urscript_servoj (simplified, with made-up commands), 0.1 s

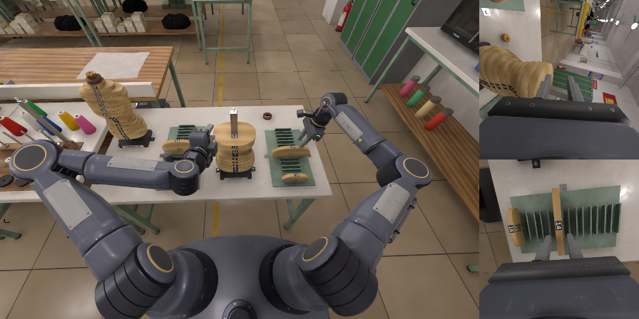R joints 48 75 80 69 103 -87 -70, 577 -297 133, 0 26 -97, 100 0 0, 31. L joints 39 62 79 139 30 -81 10, 479 81 315, 93 -19 -30, 31 2 95, 31. Torso joints 536. Base. Camera 44 -3 790, 56 -2 -83, -3 -100 0
right: servoj([0.8326, 1.3148, 1.3881, 1.2000, 1.7914, -1.5247, -1.2300])
right: rq_move(183)
left: servoj([0.6819, 1.0817, 1.3872, 2.4341, 0.5265, -1.4095, 0.1679])
left: rq_move(183)
set_torso([0.536])
set_base([0.000, 0.000, 0.0000])

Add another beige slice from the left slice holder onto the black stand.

right: servoj([0.8313, 1.3134, 1.3886, 1.1982, 1.7922, -1.5263, -1.2306])
left: servoj([0.7337, 1.0134, 1.5096, 2.2840, 0.8388, -1.3098, 0.0411])
set_torso([0.535])
